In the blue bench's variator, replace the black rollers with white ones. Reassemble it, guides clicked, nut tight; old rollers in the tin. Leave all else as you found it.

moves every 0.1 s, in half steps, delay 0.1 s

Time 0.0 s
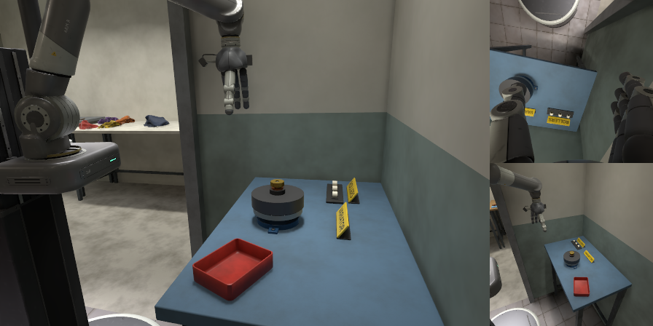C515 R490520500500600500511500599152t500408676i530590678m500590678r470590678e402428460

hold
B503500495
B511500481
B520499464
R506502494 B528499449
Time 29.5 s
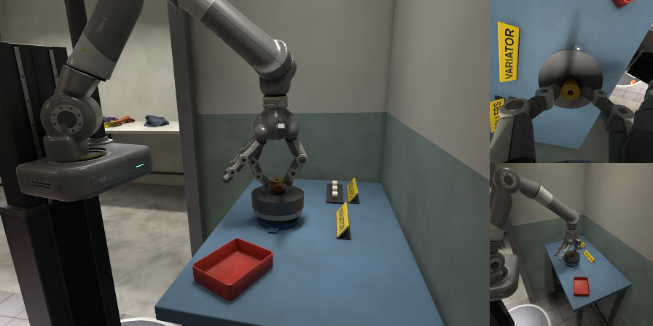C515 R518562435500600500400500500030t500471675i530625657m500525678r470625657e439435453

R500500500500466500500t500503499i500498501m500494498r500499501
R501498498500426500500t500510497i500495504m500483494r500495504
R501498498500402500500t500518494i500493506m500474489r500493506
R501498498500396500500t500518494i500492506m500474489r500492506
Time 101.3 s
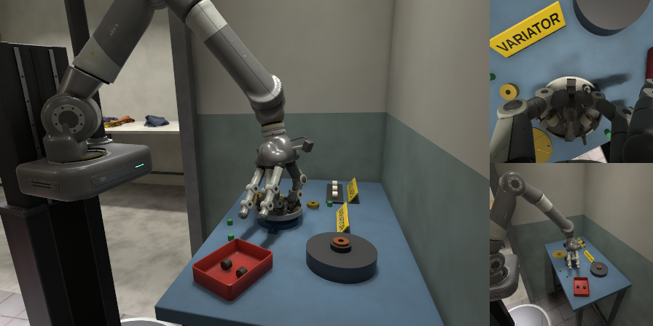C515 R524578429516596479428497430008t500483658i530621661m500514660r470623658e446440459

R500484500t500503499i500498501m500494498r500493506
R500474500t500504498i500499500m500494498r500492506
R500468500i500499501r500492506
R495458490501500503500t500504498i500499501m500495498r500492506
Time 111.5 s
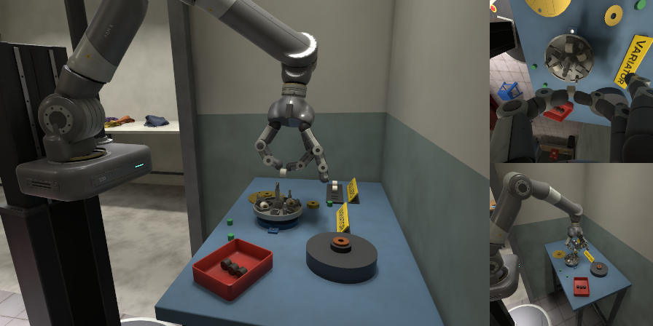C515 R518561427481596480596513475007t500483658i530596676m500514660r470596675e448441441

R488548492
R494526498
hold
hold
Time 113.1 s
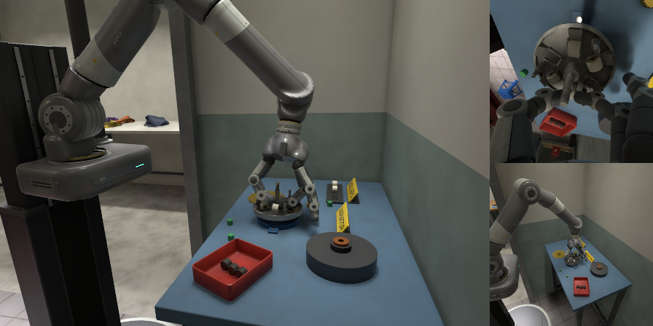C515 R517576426481596479596514475007t500483658i530595676m500514660r470595676e455446441

R500500500497500489500
R498500499494500479500
R496502499493500477500
R496502501495500482500
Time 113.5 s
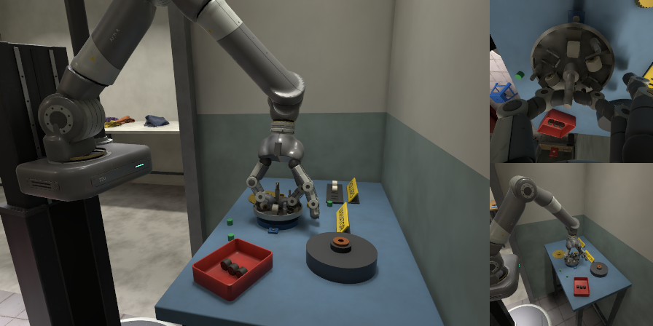C515 R517576426494597475597499475007t500483658i530595676m500514661r470595676e450442443

R498502499499500491500
R500502500499500497500
hold
hold
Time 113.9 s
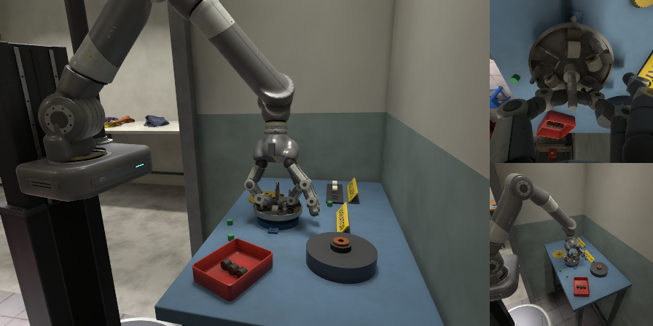C515 R517577426497596474597497475007t500483658i530595676m500514661r470595676e448441444

hold
R498502499
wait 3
Rt500504498m500494497
Rt500499500m500499500
Rt500498500m500502500
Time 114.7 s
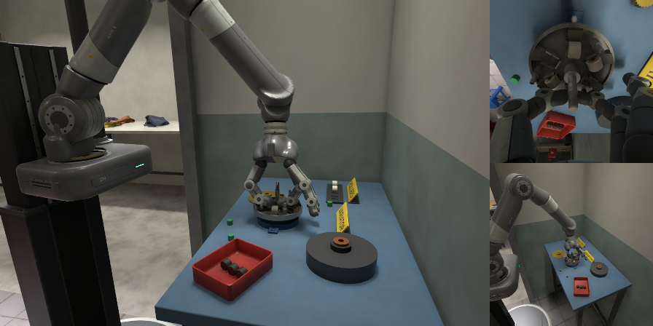C515 R516577426496596474597497475007t500483659i530595676m500514661r470595676e448441444

Rt500497500m500503500
Rt500496500m500505500
Ri500502499m500505500r500502499
Ri500504498m500504500r500504498
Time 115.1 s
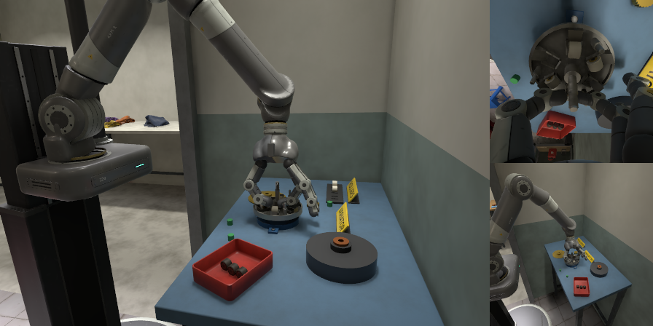C515 R516577426496596474597497475013t500480659i530595676m500517661r470595676e448441444

Rm500504500
R500492500t500499500
R500478500
R502460501
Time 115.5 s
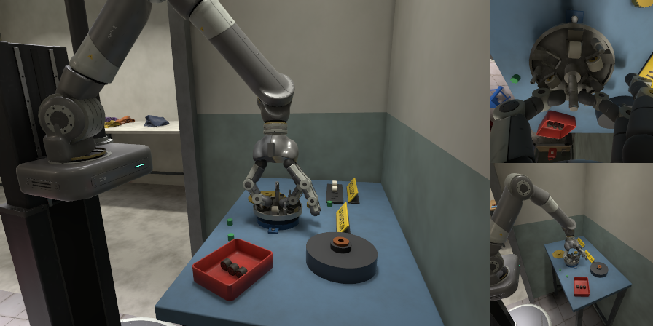C515 R516576426497596474597497475019t500479658i530598674m500521661r470598674e447440444

R502446501i500503498m500499500r500504499
R515432513503500499500i500514492m500498500r500515492
R533424534505500497500t500501500i500519489r500518489
R552438553507500498500r500518488
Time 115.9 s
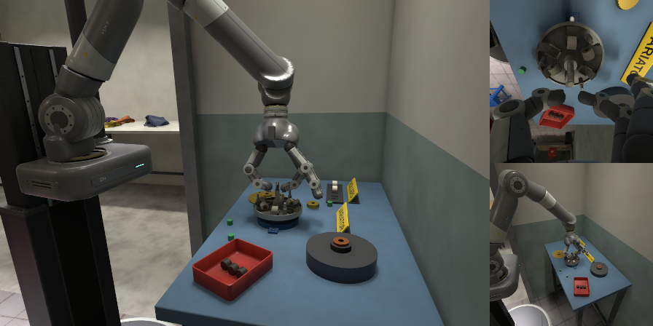C515 R519562429498597475597496475018t500478658i530606670m500520661r470607670e441436444

R571468572509500499500i500512492r500513491
R581496579511502497500i500508493r500508493e551534506
R583516582512502496500r500504496
R579526579512500496500i500504496r500502498
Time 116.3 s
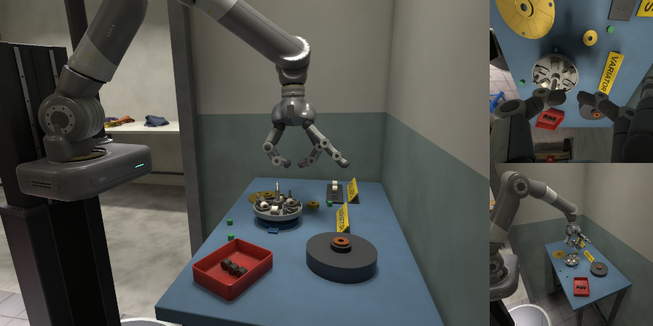C515 R537557447500599483596496474017t500479658i530622659m500519661r470621661e451442446

R579536581512500496500r500505496
R579542579511500493500
R576548576511500493500
R573550572511500493500r500501499
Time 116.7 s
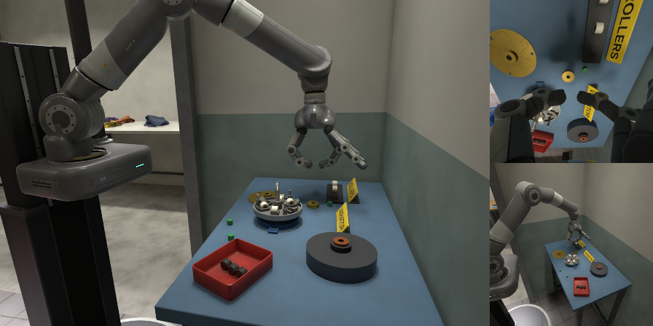C515 R552564462502599490596495473017t500479658i530624657m500519661r470624658e465456451

R571550572511500493500
R560544560510500495500
R541532541508500496500
R521518519
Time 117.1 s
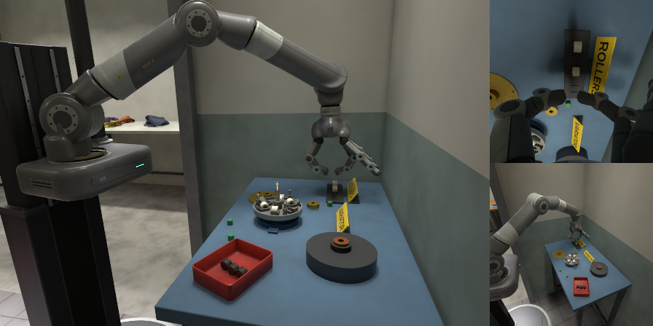C515 R566574477504600497596495473017t500479658i530624657m500519661r470624657e474471456

R509508505
hold
hold
hold
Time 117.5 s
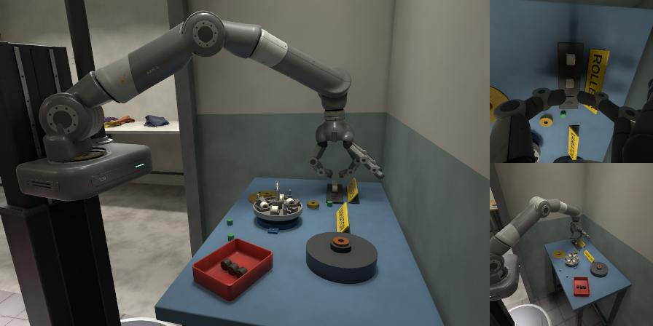C515 R568576478505600498596494473017t500479658i530624657m500519661r470624657e475472456

R498512499
R498526499500498500500
R500532500
R502530501
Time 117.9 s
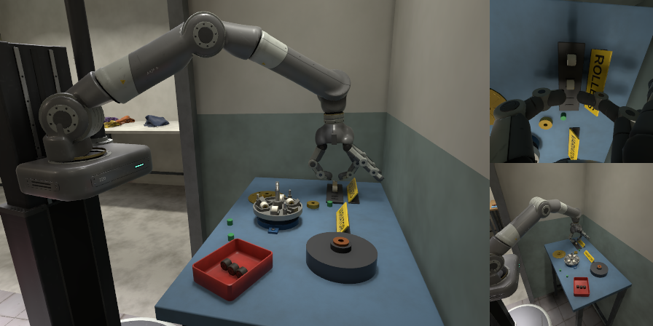C515 R568581478505600498596494474017t500479658i530624657m500519661r470624657e476474456

R500524500
R498518499
R498510499501500498500
R500502500
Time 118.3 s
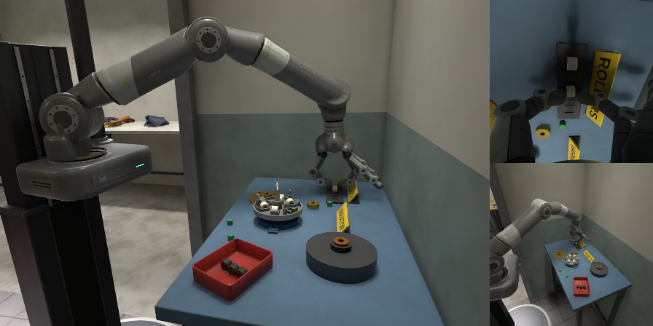C515 R568585478506600498596494474017t500479658i530624657m500519661r470624657e477475456

hold
hold
Rt500504499m500495499
Rt500505500m500494500
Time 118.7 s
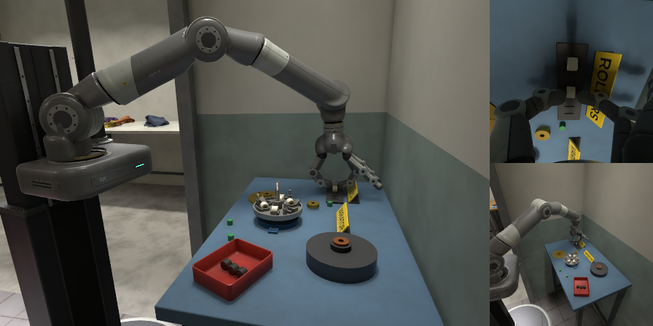C515 R568585478506600498596494474016t500480658i530624657m500518660r470624657e477475456

hold
Rt500504500m500495500
Rt500500499i500499501m500497498r500499500
Rt500501497i500496504m500495496r500496503
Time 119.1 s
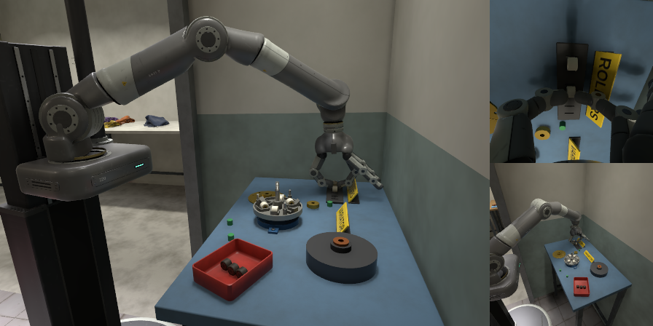C515 R568584478506600498596494474009t500483659i530624657m500515661r470624658e477475456

R501500498i500495504r500494505
R500490500t500504498i500493506m500495498
R498474499500502500500i500492506m500495498r500494505
R490446492499510502500i500493505m500494498r500492506
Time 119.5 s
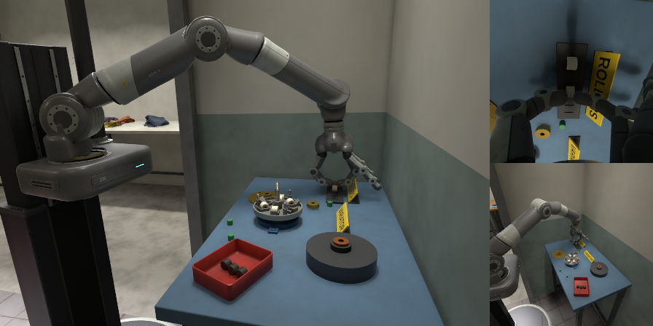C515 R568581478506600498596494472008t500483658i530616664m500514660r470617663e476474456

R478426484499522504500t500505498i500492506m500493497r500492506
R455414471498548508500i500492505m500492496r500492505
R433416455496572511500t500506497i500492505m500491495r500493505
R416430441497590516500i500493504m500490495r500493504
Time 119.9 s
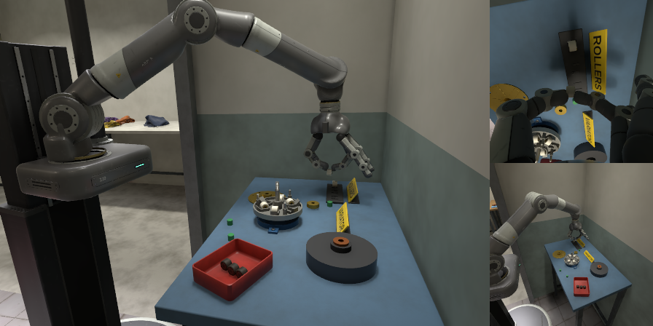C515 R559565472500600496581497442008t500483658i530608669m500514660r470609669e468461455

R404446433498602518500t500507497i500493504m500489495r500493504
R399464429502608520500t500507496i500493504m500488494
R395476428506612521500t500508496i500493504r500494503
R393490423511612518500i500494503r500494503
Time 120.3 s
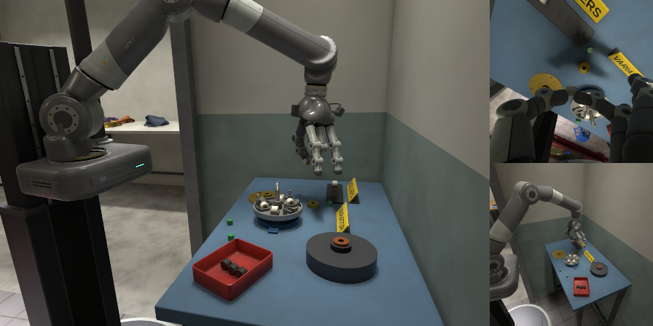C515 R534555455485599506503507400008t500483658i530599674m500514660r470601673e456447451

R393506423513612517500i500495502r500494503
R399530429515604513500
R414548440512590508500
R445552463507556504500
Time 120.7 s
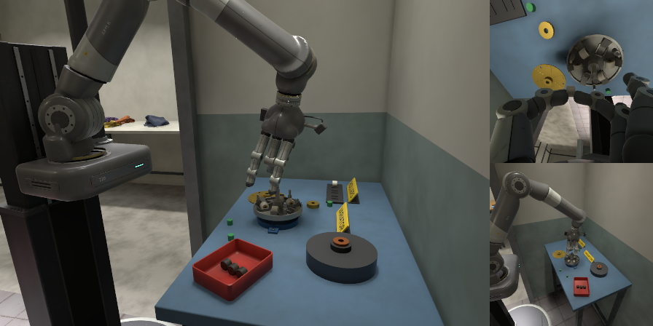C515 R513563441491596526435514425007t500483658i530595676m500514661r470596676e444438443

R474542483503524503500
R493526496501508503500r500498501
hold
hold
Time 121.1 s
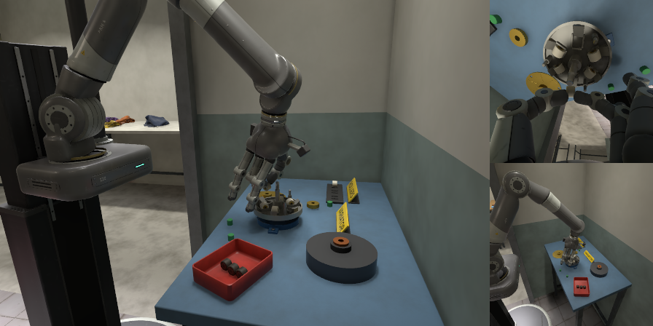C515 R512567440491596528430514430007t500483658i530595676m500514661r470595676e445438442

hold
R500514500
R500528500
R500532500
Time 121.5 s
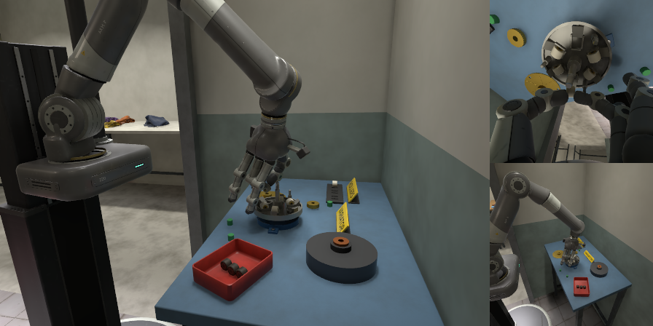C515 R512571440491596528430514430007t500483658i530595676m500514661r470595676e446439441

R501528498
R498522499
R500514500
R500508500
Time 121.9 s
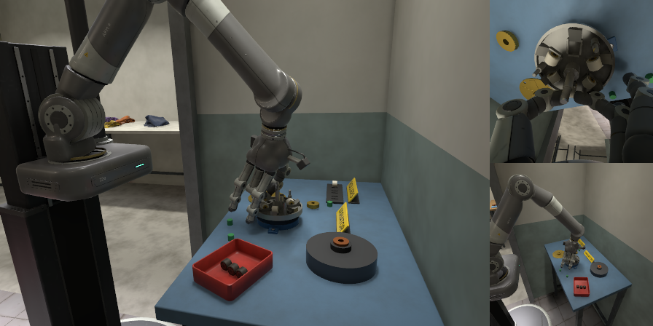C515 R512576440491596528430514430007t500483658i530595676m500514661r470595676e449441441

R500504500
R497502497
R497502497497500501500
R500500500491500508500
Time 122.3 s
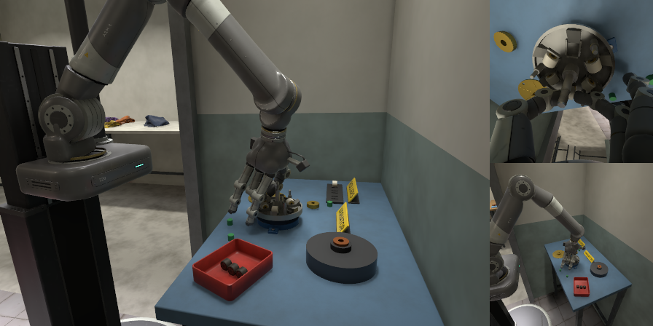C515 R512576440491596527430514429007t500483658i530595676m500514661r470595676e449442441

R501502503484500516500
R503504503484500516500
R503504503486500512500
R502502501491500508500
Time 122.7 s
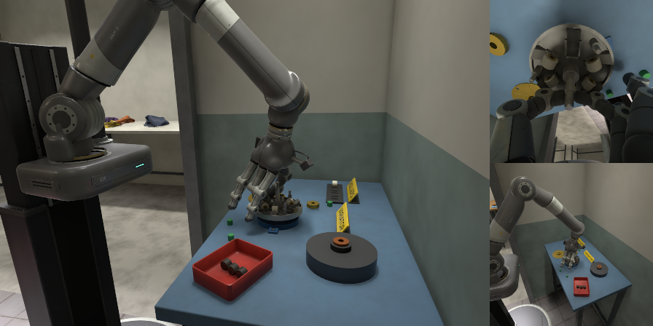C515 R512577440480597516430497429007t500483658i530595676m500514661r470595676e453445447

hold
hold
hold
R500502500
hold
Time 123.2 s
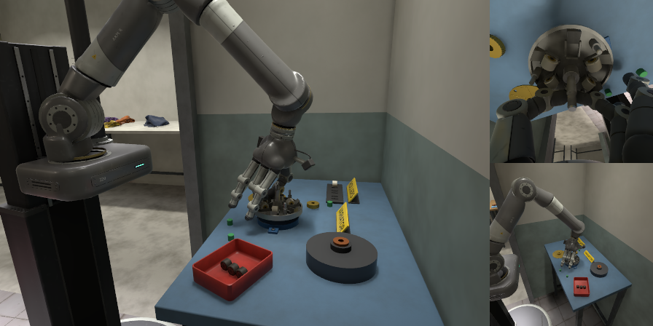C515 R512577440479597516430497429007t500483658i530595676m500514661r470595676e454445448

R500502500
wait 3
Rt500504498m500493497
Rt500501500m500499500
Rt500498500m500502500
Rt500497500m500503500
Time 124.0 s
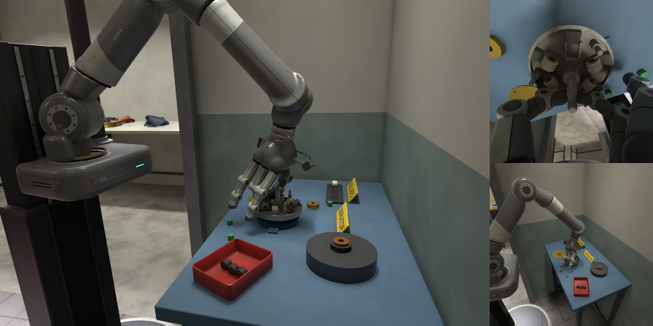C515 R512577440480597516430497429008t500483659i530595676m500514661r470595676e454445448

Rt500495500m500505500
Ri500504498m500505500r500504498
Rt500498500i500512494r500512494
Rr500512494
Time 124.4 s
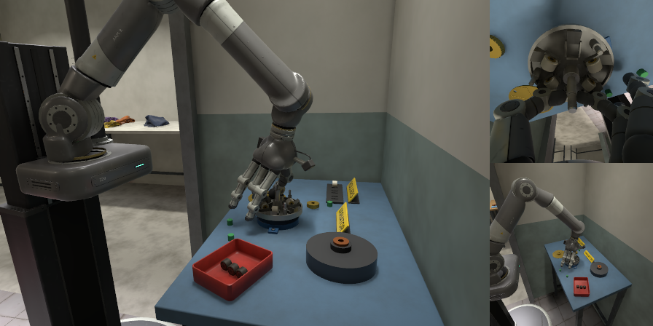C515 R512577440480597516430497429016t500479658i530597675m500518661r470596676e454445448

R500492500
R500478500
R501460503500498500500i500507496r500507495
R504444506500494500500i500512492m500499499r500512491
